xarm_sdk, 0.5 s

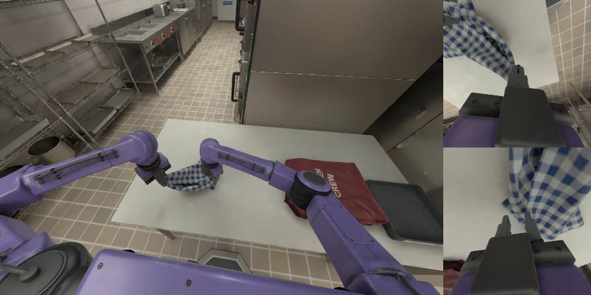R 466 100 55, 0 0 -100, 67 74 0, 33. L 358 271 172, 0 -1 -100, -83 56 0, 2. Base. Head 8 50. Camera 127 11 690, 64 9 -77, 14 -99 0
right.set_servo_cartesian([466.1, 100.0, 55.0, 179.9, 0.2, 138.1])
right.set_gripper_position(295)
left.set_servo_cartesian([358.4, 271.3, 172.4, -179.7, -0.2, -124.3])
left.set_gripper_position(16)
base.move(0.0, 0.0, 0.0)
head.move(8.0, 49.9)

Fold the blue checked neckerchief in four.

right.set_servo_cartesian([451.7, 109.5, 30.7, 179.9, 0.2, 136.7])
left.set_servo_cartesian([358.4, 271.2, 172.4, -179.8, -0.2, -124.3])
left.set_gripper_position(0)
